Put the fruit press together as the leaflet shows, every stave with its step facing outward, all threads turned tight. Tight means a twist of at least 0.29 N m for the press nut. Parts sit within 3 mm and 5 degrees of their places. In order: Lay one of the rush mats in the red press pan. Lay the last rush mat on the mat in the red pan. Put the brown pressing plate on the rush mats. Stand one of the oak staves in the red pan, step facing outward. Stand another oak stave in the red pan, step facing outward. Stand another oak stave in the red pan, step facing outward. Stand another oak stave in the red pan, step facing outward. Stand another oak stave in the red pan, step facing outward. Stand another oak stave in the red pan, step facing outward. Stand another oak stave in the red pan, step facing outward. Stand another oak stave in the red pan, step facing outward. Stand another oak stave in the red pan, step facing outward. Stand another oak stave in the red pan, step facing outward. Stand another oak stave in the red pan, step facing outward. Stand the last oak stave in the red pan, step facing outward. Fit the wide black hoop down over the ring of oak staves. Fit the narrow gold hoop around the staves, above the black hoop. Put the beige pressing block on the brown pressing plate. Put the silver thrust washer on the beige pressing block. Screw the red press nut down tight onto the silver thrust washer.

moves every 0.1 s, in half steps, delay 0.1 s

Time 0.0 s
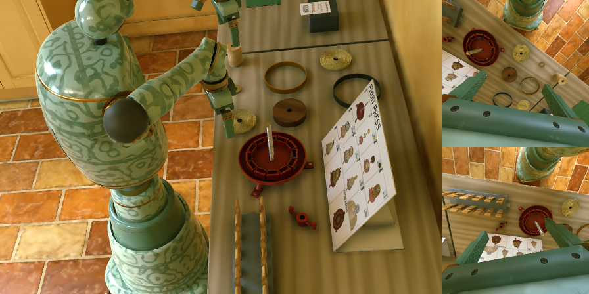C548 R464777522500600499466501594110e423709464 L471768603500600500466500594110e425720658

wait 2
R503500501501502497500
R509500500504502494500
R517498498506504490500e494506492
R526498498509506487500e488506490 L497498499
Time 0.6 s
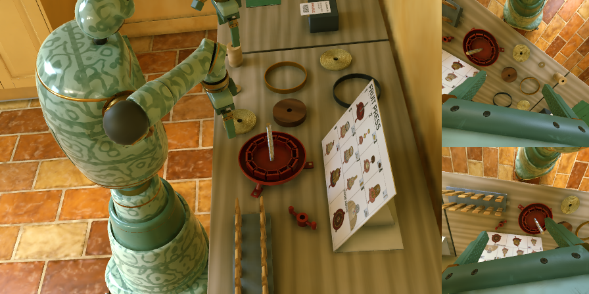C548 R466777522503600501467500595110e423710464 L471768603500600500466500594110e425720658

R531498500512508483500e488510488
R538496501514508478500e486516485
R547492499514508475500e484516481
R553488498517508471500e485520478
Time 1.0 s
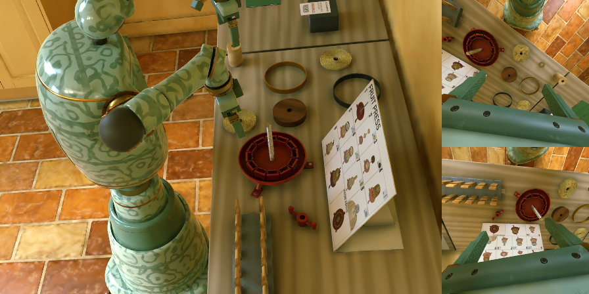C548 R475776522519597512473494596110e420713460 L471768603500600500466500594110e425720658

R559482498519506466500e483524475
R565476497519502462500e483528475
R569468495519500457500e485532474
R570460497520498454500e485536474
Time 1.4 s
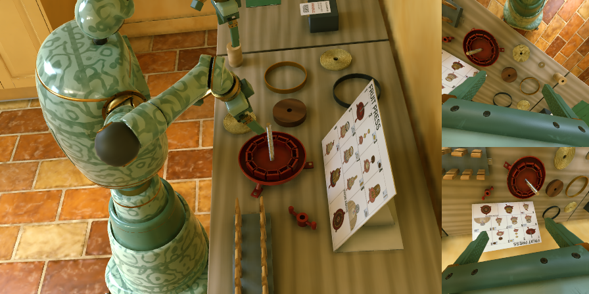C548 R489771522544586525473486595110e417719455 L471768603500600500466500594110e425720658

R569452499521496452500e487538473
R564444499520494450500e489542474
R560436504521490447500e489542474
R553430507521486443500e492546475
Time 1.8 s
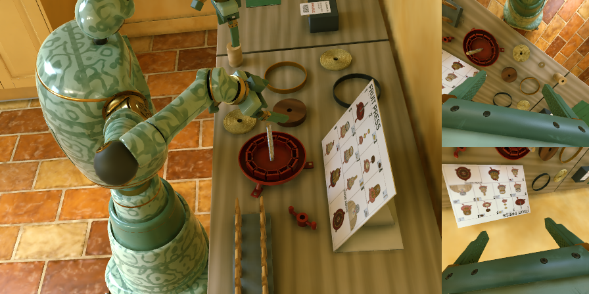C548 R502762523566564539464482592110e415725450 L471768603500600500466500594110e425720658

R539426512518482442500e497550475
R525422519516478441500e500552478
R511422526515472439500e504552480
R494426534512468438500e509554482
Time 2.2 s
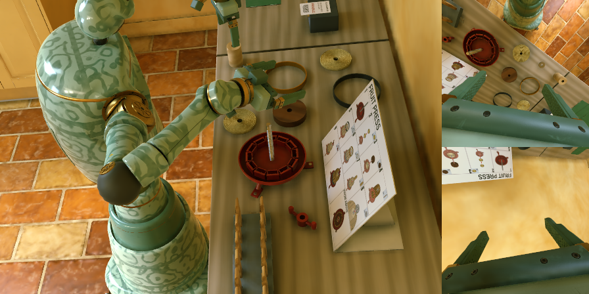C548 R509746527578526557444489582110e415736445 L471768603500600500466500594110e425720658

R476430541509464437500e514554484
R457440548506460439500
R445452552499458438500
R441464552490458436500e530546494
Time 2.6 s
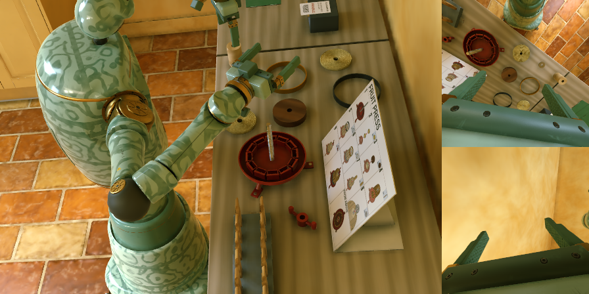C548 R503732536562489578423514563110e417746442 L471768603500600500466500594110e425720658

R435482550485460434500e535544498
R431502550481460434500e539538503
R425518551476460434500e543536506
R425538551473458437500e546532508
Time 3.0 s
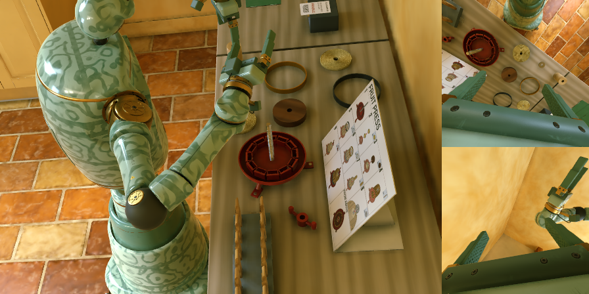C548 R488730547525476594427558535110e425756442 L471768603500600500466500594110e425720658

R426556545470458439500e547524510
R432572538465458442500e544518512
R439584530461460443500
R448596521461460448500
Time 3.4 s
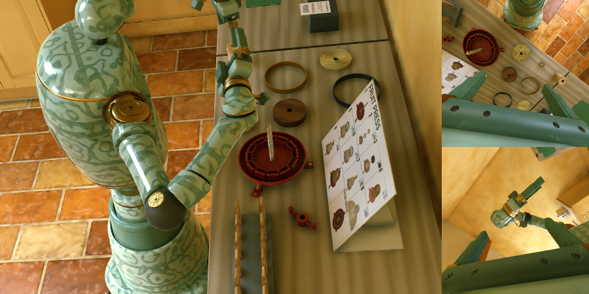C548 R472743555487495599456590499110e434761445 L471768603500600500466500594110e425720658

R459602511458462451500
R472604503455464453500e544502521 Le498500501
R485602492451466455500e544494521
R496600482449468456500e542490522
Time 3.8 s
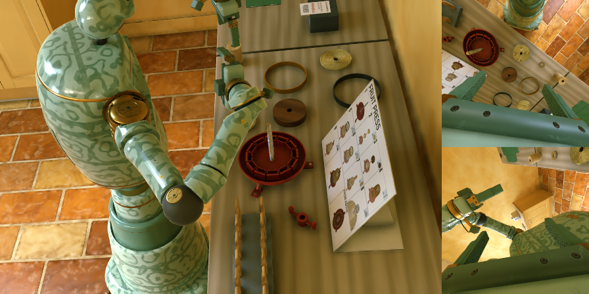C548 R465764557466532588497593464110e443763449 L471768603500600500466500594110e425720658

R509594473452472461500e539486521
R517582467452476466500
R526572463453480468500 L500500500
R532560460454484469500
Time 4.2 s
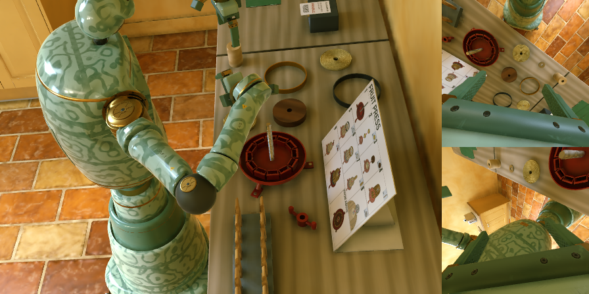C548 R467784551465570562532571437110e451761454 L471768603500600500466500594110e425720658

R535550458456488470500e525480519
R538538459458490474500e522478518
R536528460462492477500e520478519 Le499498498
R535522463465494479500
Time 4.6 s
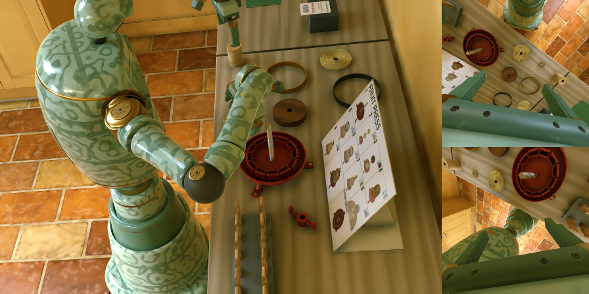C548 R477795541480593531552537423110e457756459 L471768603500600500466500594110e425719658

R534514465468496480500
R531508469471498483500
R527504473477500485500
R524500477480500487500
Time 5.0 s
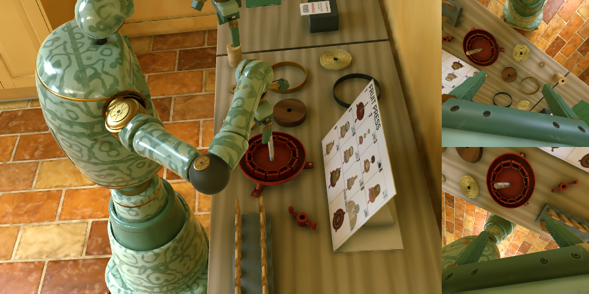C548 R483797535491599512557515419110e460754461 L471768603500600500466500594110e424719658

R519498480484500490500
R514498484488500493500
R509498491490500494500
R504498496
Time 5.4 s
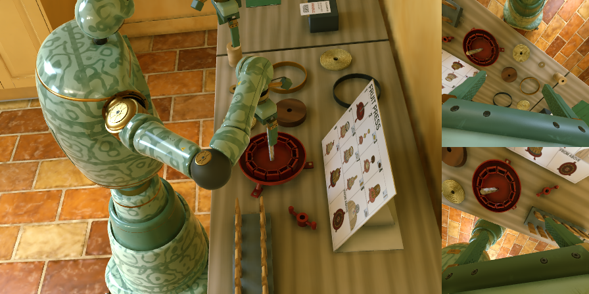C548 R488797531499600502557502418110e461752463 L471768603500600500466500594110e424719658

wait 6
R497498499
hold
hold
hold
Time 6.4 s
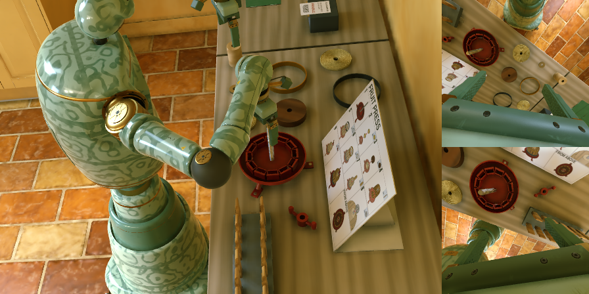C548 R488797530500600500557500418110e461751463 L471768603500600500466500594110e424719658

B500500498
B501501490
B501503478
B502505465
B503507454
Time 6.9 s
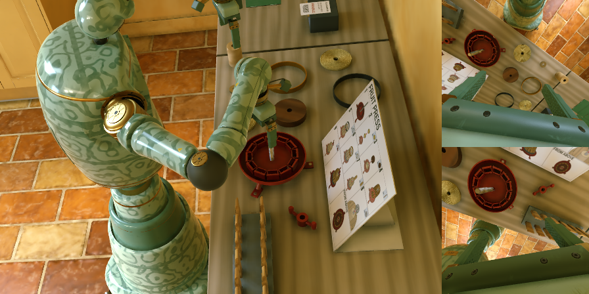C548 R487797528500600500554500416110e458751461 L472768601500600500469500595110e427719657

B504508445
B504509436
B505509430
B505510425
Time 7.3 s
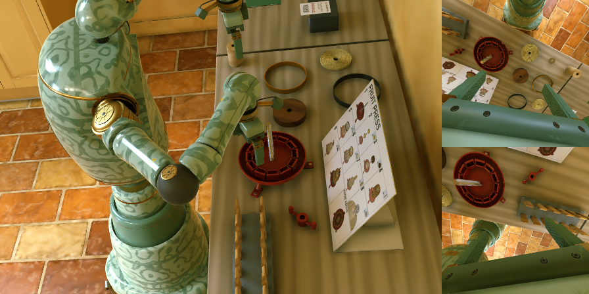C548 R479797513500600500540500408110e439751453 L476768588500600500485500599110e441719650

B505510423
B505510424
B505510425
B505510429
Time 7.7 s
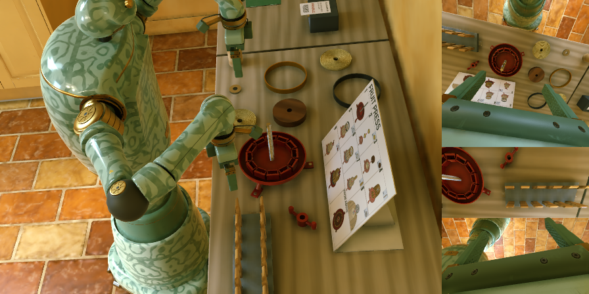C548 R464797495500600501518500402110e412751445 L479768569500600500508500600110e458719637

B504509434
B504508442
B503506452
B502505463
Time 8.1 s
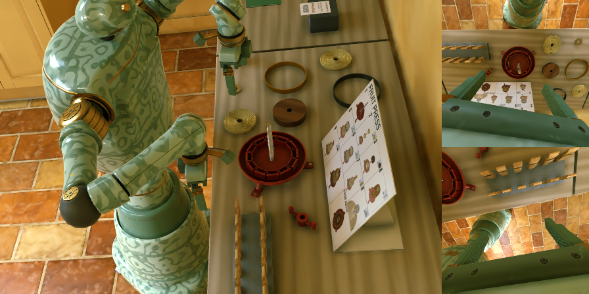C548 R446797482500600501497501400110e382751445 L476768550500600500529500596110e473719621

B501504475
B501502487
hold
hold
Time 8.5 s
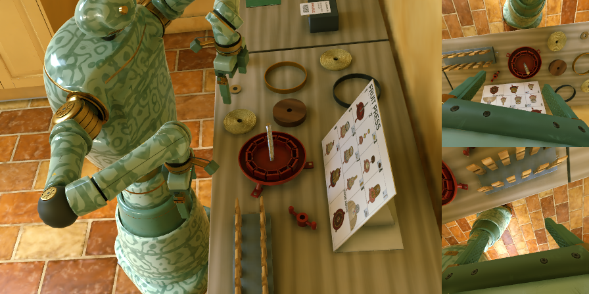C548 R440797479500600500490500400110e376751445 L475768545500600500536500593110e475719617

R500500500
hold
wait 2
L501498502
L508492516500492500500
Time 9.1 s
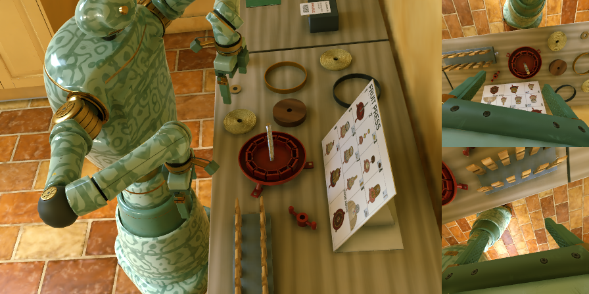C548 R441797479500600500490500400110e377751445 L475768545500600500535500593110e475719617

L519488533500484500500
L533504557499472498500
L544526576499462498500
L556546591499452498500
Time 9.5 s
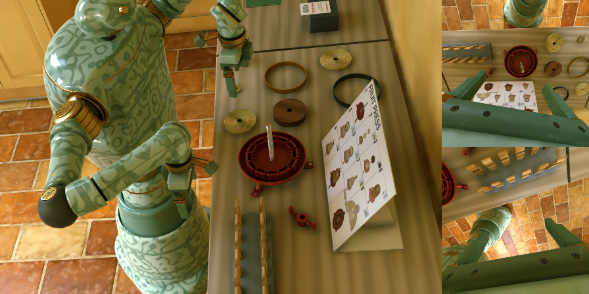C548 R441797479500600501490501400110e377751445 L479767552501600500524500597110e476719624

L559556598499442498500
L557560597499436498500
L557564597499434498500
L558564594498430496500
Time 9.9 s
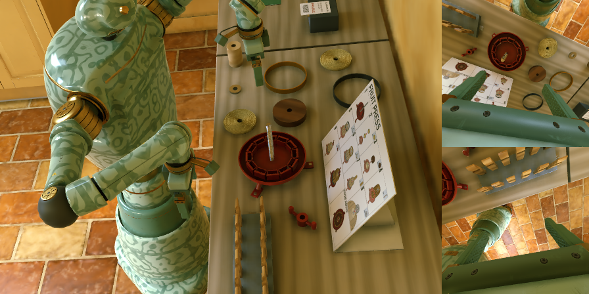C548 R441797479500600501490501400110e377751445 L491779573502600499483501598110e481726645

L559564596498426496500
L559564596498424496500
L559564596498420496500
L558564594496418497500
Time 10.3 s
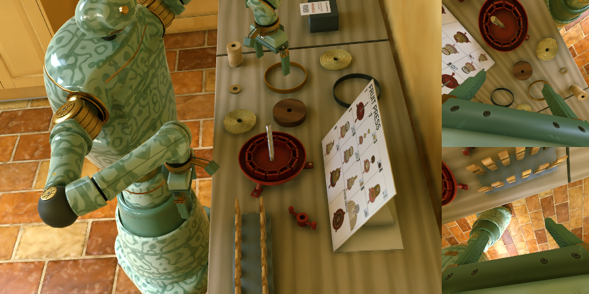C548 R441797479500600501490501400110e377751445 L504795597505600499428504570110e480740668

L558564594496420496500
L559564596496420496500
L559562596494418496500
L558562594492418497500
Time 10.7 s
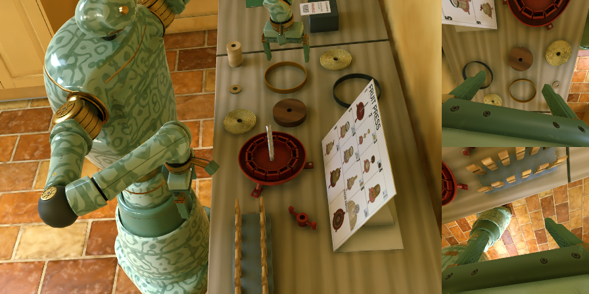C548 R441797479500600500490501400110e377751445 L514808615507600500403507523110e476748679

L558564594494418496500
L560564595494420496500
L559564593492422497500
L559564593491424495500
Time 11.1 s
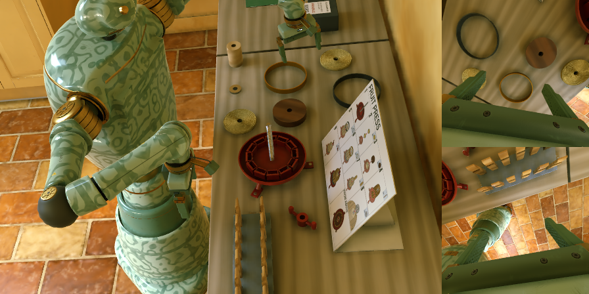C548 R441797479500600500490500400110e377751445 L527824639510600499411508456110e470759689

L560562595491426495500
L559564593492430497500
L559566592492434497500e507522492
L558568590491438495500e516526483
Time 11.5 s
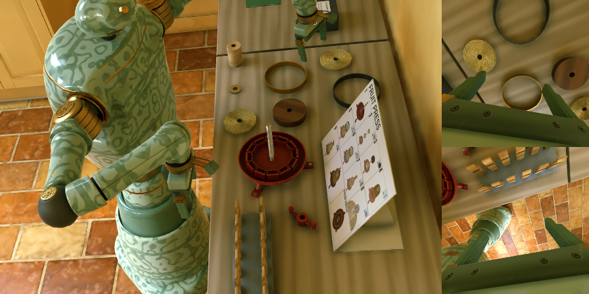C548 R441797479500600500490500400110e377751445 L538837658511599499442506419110e469764690

L558570585493442495500e522534471
L550574574494452496500e527540460
L539574557494462496500
L525564532496476497500
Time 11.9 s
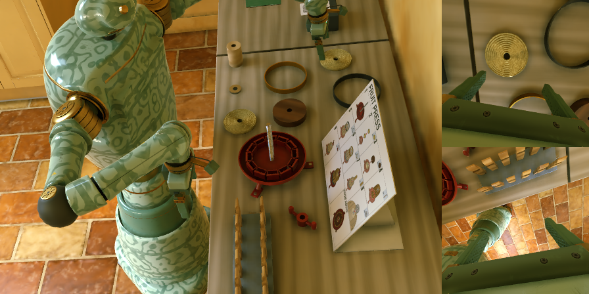C548 R441797479500600500490500400110e377751445 L548852677513599499481502402110e474771684

L512554512499488498500
L504530500
hold
L501500497499500498500
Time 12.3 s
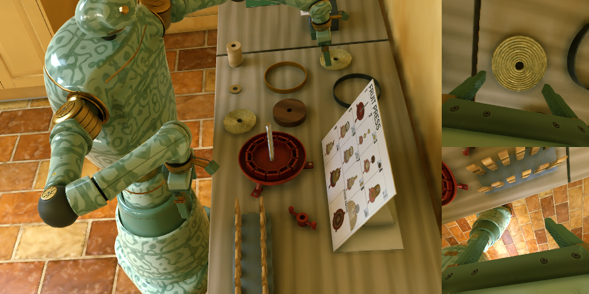C548 R441797479500600500490500400110e377751445 L551864682514599500493501400110e477779678

hold
hold
hold
hold
L500496500
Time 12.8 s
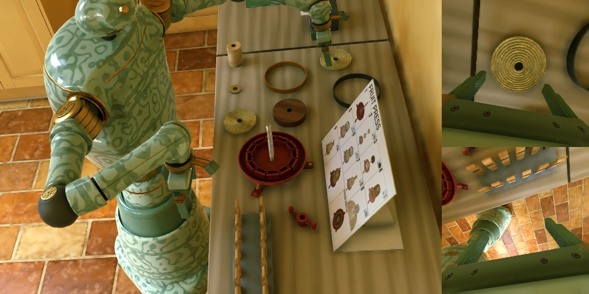C548 R441797479500600500490500400110e377751445 L551864682515599499493501400110e477779678

L499496498
hold
hold
hold
L498520501
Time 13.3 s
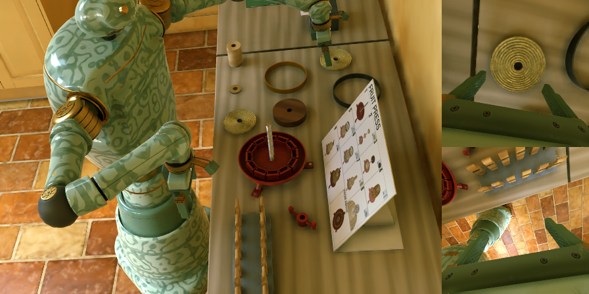C548 R441797479500600500490500400110e377751445 L551863681515599499493500400110e477779678

L496538502502500499500
L504534498
L508520498
L506514499
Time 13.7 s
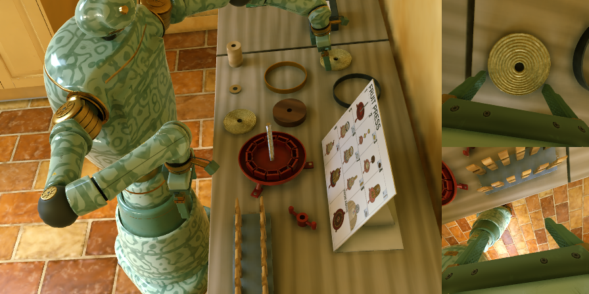C548 R441797479500600500490500400110e377751445 L551868682515599500493501400110e478782675

L504512500503500501487
L504508500
hold
hold
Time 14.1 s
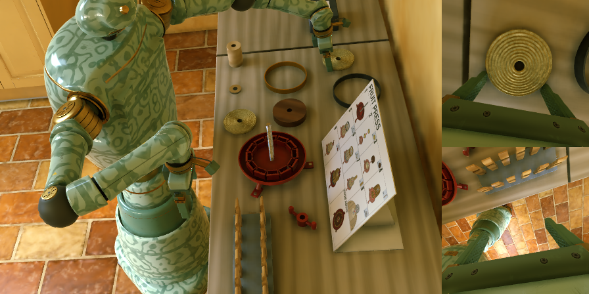C548 R441797479500600500490500400110e377751445 L552870681515599500493501400103e479785672

hold
L501498502500500500493
L501498502500500500504
hold
